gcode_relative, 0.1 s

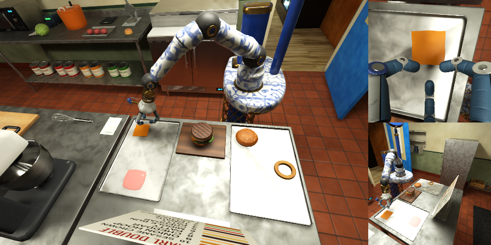R 370 -533 66, 16 -30 -94, -89 37 -27, 38, tips 0 -27 133, 23 14 133, -23 13 133. Base. Camera 924 -136 755, -62 -20 -75, -19 98 -10

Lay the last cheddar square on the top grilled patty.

G91 G1 X2.3 Y-0.1 Z-8.5 A2.4 B1.5 C-0.1 S38.1
